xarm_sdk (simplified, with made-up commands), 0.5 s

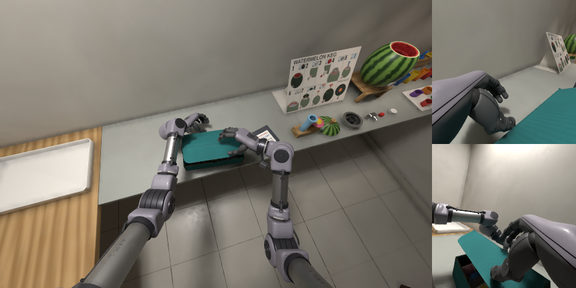R 501 -44 955, 3 70 -71, 64 53 55, 59, tips 15 10 124, 24 84 125, 5 84 125, -14 84 122, -36 84 110. L 682 54 828, 3 -64 -77, -97 16 -17, 40, tips 15 -19 125, 23 -74 126, 5 -74 126, -13 -75 121, -34 -75 109. Base. Camera 222 -1 1543, 44 0 -90, -1 -100 0
right.set_servo_cartesian([501.3, -43.6, 955.1, 142.1, -25.8, 148.3])
right.set_gripper_position(523)
right.move_thumb(15.5, 9.9, 124.4)
right.move_index(23.8, 83.7, 125.2)
right.move_middle(5.0, 84.1, 125.3)
right.move_ring(-14.1, 84.3, 121.9)
right.move_little(-35.9, 84.5, 109.7)
left.set_servo_cartesian([682.4, 54.1, 827.8, -167.6, -38.2, -107.1])
left.set_gripper_position(354)
left.move_thumb(15.4, -19.2, 124.7)
left.move_index(22.9, -74.3, 125.6)
left.move_middle(5.0, -74.0, 125.6)
left.move_ring(-13.3, -74.7, 121.4)
left.move_little(-33.9, -74.8, 109.4)
base.move(0.0, 0.0, 0.0)

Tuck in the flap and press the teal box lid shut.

right.set_servo_cartesian([511.7, -42.3, 918.4, 142.0, -25.8, 148.2])
right.set_gripper_position(532)
right.move_thumb(15.0, 8.8, 124.4)
right.move_index(23.9, 83.9, 125.2)
right.move_middle(5.0, 84.0, 125.3)
right.move_ring(-14.3, 84.1, 121.9)
right.move_little(-36.2, 84.2, 109.7)
left.set_servo_cartesian([682.6, 54.6, 827.5, -167.6, -38.2, -107.1])
left.set_gripper_position(353)
left.move_thumb(15.5, -19.1, 124.6)
left.move_index(22.5, -73.6, 125.6)
left.move_middle(5.0, -73.4, 125.7)
left.move_ring(-12.8, -74.3, 121.3)
left.move_little(-33.7, -74.2, 109.4)
base.move(0.0, 0.1, 0.0)
